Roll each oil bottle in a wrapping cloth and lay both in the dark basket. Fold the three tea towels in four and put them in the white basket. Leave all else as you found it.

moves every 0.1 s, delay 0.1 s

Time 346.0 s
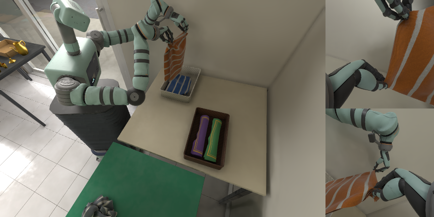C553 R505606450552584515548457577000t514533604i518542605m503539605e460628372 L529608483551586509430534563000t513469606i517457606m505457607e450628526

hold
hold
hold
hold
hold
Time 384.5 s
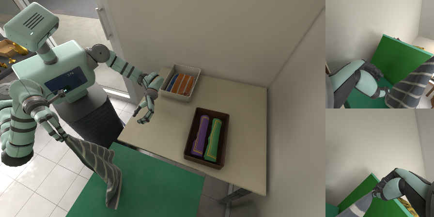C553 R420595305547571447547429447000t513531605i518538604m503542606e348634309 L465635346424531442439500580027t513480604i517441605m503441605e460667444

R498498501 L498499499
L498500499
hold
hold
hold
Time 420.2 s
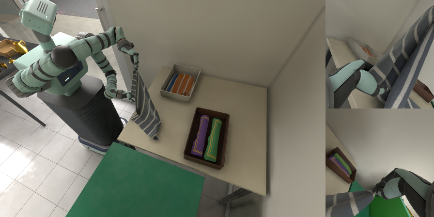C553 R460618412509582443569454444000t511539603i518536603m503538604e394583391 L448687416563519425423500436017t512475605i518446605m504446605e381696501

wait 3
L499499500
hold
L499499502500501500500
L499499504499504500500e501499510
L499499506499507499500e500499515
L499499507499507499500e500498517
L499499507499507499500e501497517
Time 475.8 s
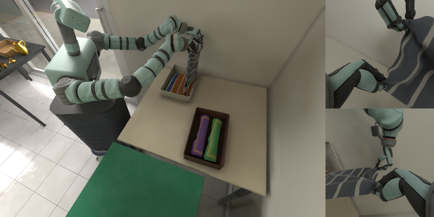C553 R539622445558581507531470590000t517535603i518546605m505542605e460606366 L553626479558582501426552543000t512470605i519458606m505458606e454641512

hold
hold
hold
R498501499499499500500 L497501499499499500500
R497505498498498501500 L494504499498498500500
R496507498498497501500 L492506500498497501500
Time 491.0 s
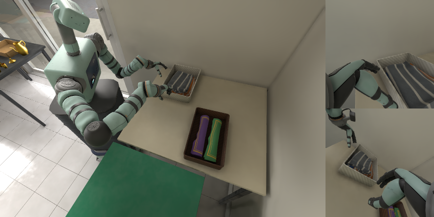C553 R495662401513598512572482567038t513514605i518565605m503564605e435614317 L492683481563574474462500407081t513511603i518411604m503410605e402694499

R498498498499501500500 L502526500e491501514
R498499499500501500500 L503528499499500498500e494500514
L502517499e496499509
Le499499503
L499499500
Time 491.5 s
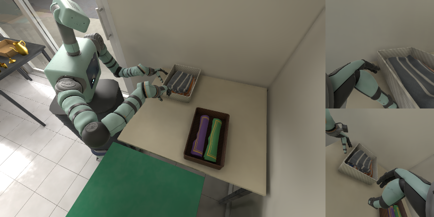C553 R494662400513599512573483566038t513514605i518565605m503564605e434614316 L493696480566570475465500406081t513511603i518411604m503410605e397695505

hold
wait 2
R500498501 L500499501
R500498502
hold
R499499501
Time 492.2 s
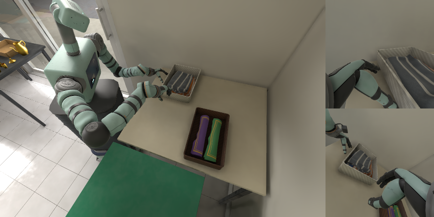C553 R494662400513598512573483566038t513514605i518565605m503564605e434614316 L493696480566571475465499406081t513511603i518411604m503410605e397694505

L499498501
hold
L502499500
L505499498
L508499497500500499500
L510499496
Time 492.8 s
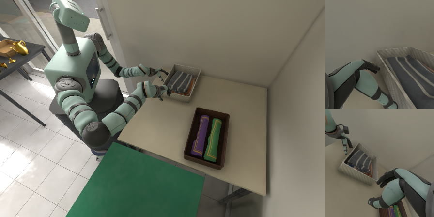C553 R494662400513598512573483566038t513514605i518565605m503564605e434614316 L495696480566570475465500406081t513511603i518411604m503410605e398694505

L511499495499500498500
L512500495
L514499494499500498500
L516499493
L517499493499501498500t501500500e517495499
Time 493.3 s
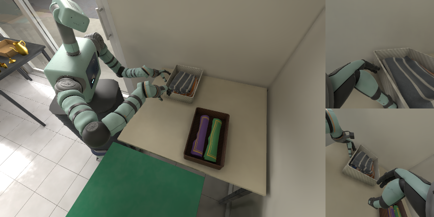C553 R494662400513598512573483566038t513514605i518565605m503564605e434614316 L503696477568568474465499406081t512511603i518411604m503410605e404693503

L517499493e518494500
L518499493500500498500e518494497
L520498492499500498500e518493494
L520498491499500498500e519492494
L520499492499500498500
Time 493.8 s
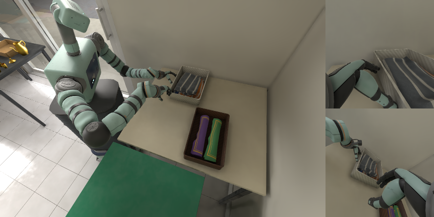C553 R494662400513598512573483566038t513514605i518565605m503564605e434614316 L513696472570566473465499407081t513511603i518411604m503410605e413690500

L521499492499500498500
L521499491499500498500
L521499491
L521498492500500498500
L520498492499500498500
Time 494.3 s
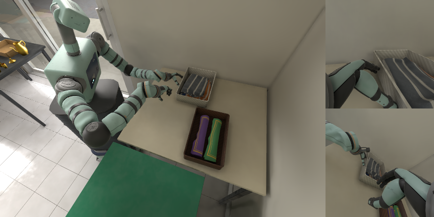C553 R494662400513598512573483566038t513514605i518565605m503564605e434614316 L526697467572563472465499406081t513511603i518411604m503410605e423685496

L519498492499501498500e519487495
L519498492499501498500e519486495
L518498493499500498500e517486492
L517499493499500498500e516486491
L516498493e515486491
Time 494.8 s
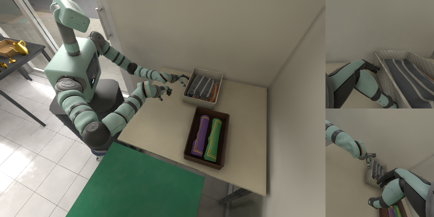C553 R494662400513598512573483566038t513514605i518565605m503564605e434614316 L537697462575560471464499407081t513511603i518411604m503410605e432679492

L514498494500500498500e514487491
L513498495
L512498495499500499500
L512499495499500499500
L508498497
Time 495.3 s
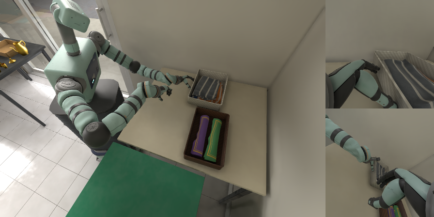C553 R494662400513598512573483566038t513514605i518565605m503564605e434614316 L545697459576558471464500407081t513511603i518411604m503410605e438672487

L503498499
hold
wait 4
L498498502
hold
hold
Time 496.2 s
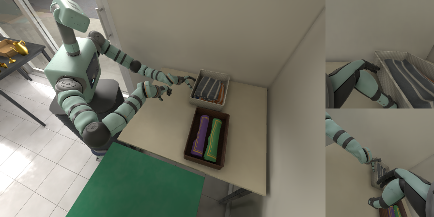C553 R494662400513598512573483566038t513514605i518565605m503564605e434614316 L547697458576558471464500407081t513511603i518411604m503410605e440670485

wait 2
L498498503 B500500499
L498498505 B500500497
L498498507500499500500 B500500495
L497498508 B500501494
L497498510499498499500 B500501493
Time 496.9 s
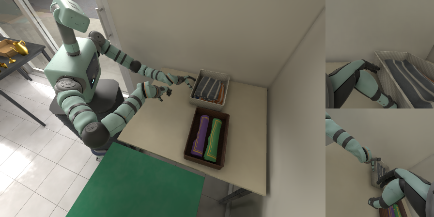C553 R494662399513598512573483566038t513514605i518565605m503564605e433614316 L547697458576558471464500407081t513511603i518411604m503410605e440670486

L497498512499498499500 B500500491
L497498513500498500500 B500500489
L496499515501497500500 B500501488
L496498517500497500500 B500501487
L496498519500497500500 B500501485
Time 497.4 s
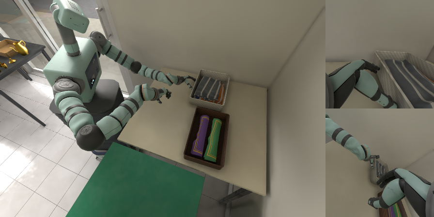C553 R493662394513598511576483563038t513514605i518565605m503564605e429614313 L547697458577557471465500406081t513511603i518411604m503410605e440673487

L495499520500497500500e498502512 B500501484
L495498522500496500500 B500501483
L495498523500496500500 B499501482
L495499524500496500500 B499501481
L494498525500496500500 B500501480
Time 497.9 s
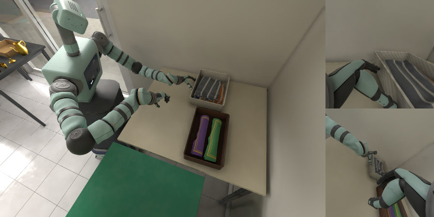C553 R490662387514598510580483558038t513514605i518565605m503564605e421614310 L547697459576558471465500406081t513511603i518411604m503410605e441675489

L494498525500496500500 B500502479
L495499527500496499500 B500502478
L495499528500495499500e496503514 B500501478
L494498528500495500500e496503514 B500501478
L494498528500495500500e495504513 B500502477
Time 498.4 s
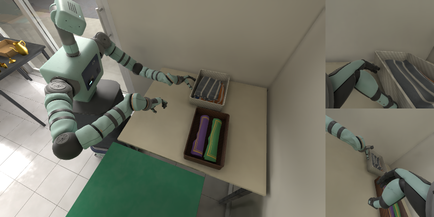C553 R486662377515598509584483551038t513514605i518565605m503564605e411614306 L547697459577557471465500406081t513511603i518411604m503410605e442678490

L494499529500495500500e494504513 B500502476
L494498530500495500500e494503513 B500501476
L494498530500495500500e494503513 B500501476
L494499529500495500500e494503513 B499502476
L494499529500495500500 B499502476
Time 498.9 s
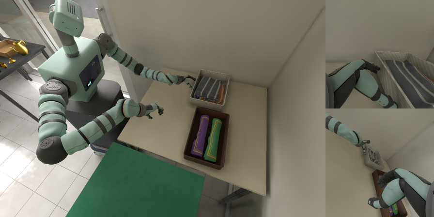C553 R480662367515598508588483543038t513514605i518565605m503564605e400614303 L547697459576557471465499406081t513511603i518411604m503410605e444681492

L493498531500495500500 B500501476
L494498530500495500500 B500501476
L495499528500495500500 B500502476
L494499528500495500500e494502513 B500502477
L494499528500495499500e495501514 B500501478
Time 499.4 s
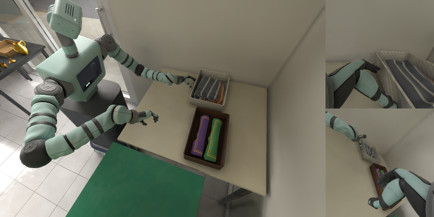C553 R474662357516598507592483535038t513514605i518565605m503564605e387614301 L547697459576558470464499407081t513511603i518411604m503410605e445684492

L494498527500495499500 B500501478
L494498526501496500500 B500501479
L495498524500496500500 B500501480
L496499523500496500500 B500501481
L495499522500496500500 B500502481
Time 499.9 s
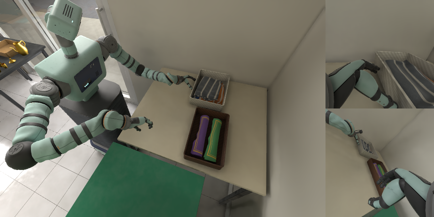C553 R467662349517598505595483527038t513514605i518565605m503564605e376614300 L546697459577557471465499407081t513511603i518411604m503410605e446685493

L495498522500496500500e496500510 B499502482
L496498521500496500500e497499510 B499501484
L496498519500497500500 B500500485
L496498516500497500500 B500501486
L497499514 B500501488
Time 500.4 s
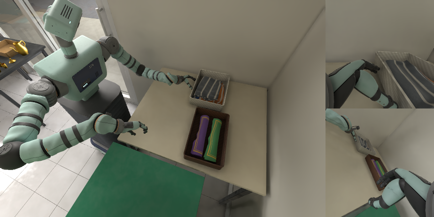C553 R461662343517598504596483521038t513514605i518565605m503564605e367614300 L546696459576557471465499406081t513511603i518411604m503410605e446685494

L498499514500498500500 B500501489
L498499513500498500500 B500500490
L497498510500498500500 B500500492
L497498507 B500501494
L498499506500499499500 B500501495
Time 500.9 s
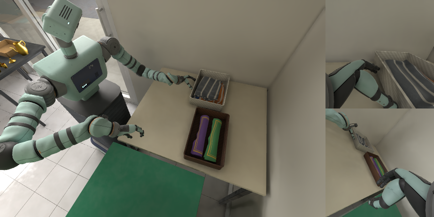C553 R457662339517599503597483517038t513514605i518565605m503564605e362614300 L546697459576558471464499407081t513511603i518411604m503410605e447686494

L499499505 B500500496
L499498503500499500500
L499498501
hold
hold
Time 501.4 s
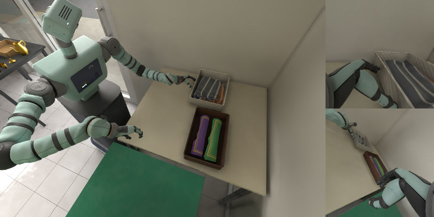C553 R456662338517598503597483516038t513514605i518565605m503564605e360614300 L547697459577557471465499406081t513511603i518411604m503410605e447686494

L506498498e504500491
L513498495e507500484
L516499493
L517499493500500499500
L519498492
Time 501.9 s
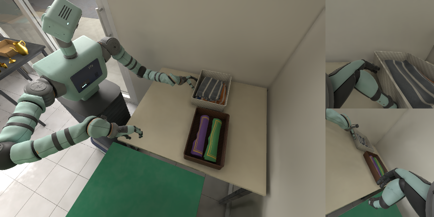C553 R456662338517599503597483516038t513514605i518565605m503564605e360614300 L551697457577557471465499406081t513511603i518411604m503410605e449686489

L521498492
L522498491
L522498491500500499500
L522498491t500499500
L522497491499501499500
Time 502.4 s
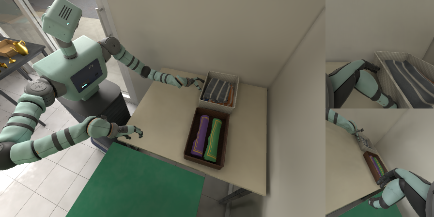C553 R456662338517599503597483516038t513514605i518565605m503564605e360614300 L563697452577556471465500406081t513511603i518411604m503410605e459681482

L522497491
L521498491500500499500e520481485
L519498492t500501500
L518498493
L515498494
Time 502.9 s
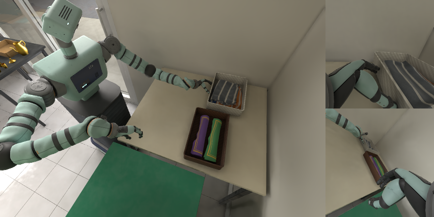C553 R456662338517599503597483516038t513514605i518565605m503564605e360614300 L576697447578555470465500407081t512510603i518411604m503410605e468672474

L513498495499500499500
L511498495
L509498496
L507498497t501499500
L505498498
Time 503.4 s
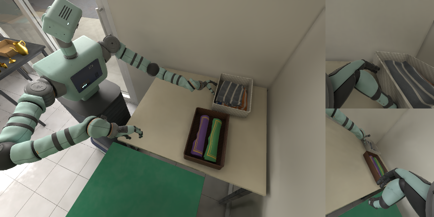C553 R456662338517598503597483516038t513514605i518565605m503564605e360614300 L584697444579554470465500406081t512511603i518411604m503410605e474663466

hold
L499497500
hold
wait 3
L497498500
hold
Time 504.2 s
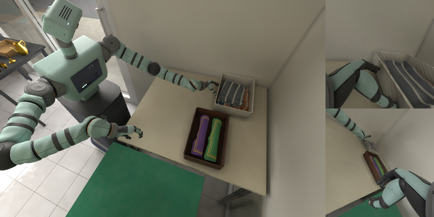C553 R456662338517599503597483516038t513514605i518565605m503564605e360614300 L585697443579554470465500407081t513510603i518411604m503410605e476660464

hold
hold
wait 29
R499498501t500495500i500505500m500506500 L489493503501501501500
R498497501t500489500i500511500m500511500 L479489506501501502500
R497496502t500485500i500515500m500516500 L475487508501501502500
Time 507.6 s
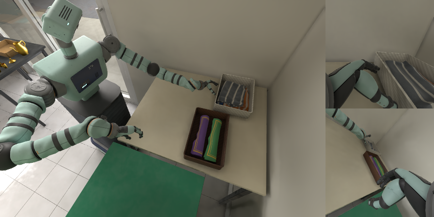C553 R456662338517599503597483516043t512512605i518567605m503567605e360614300 L582696443578555470464500407081t513510603i518411604m503410605e474663466

R497495501t500483499i500517500m500517500 L475486508501502502500
R498496501t500485499m500515500 L474485507501503503500e486515520
R498496501i500508499 L474485506501504503500
R498496501 L473484506502505503500
R498496501 L472482507502505503500
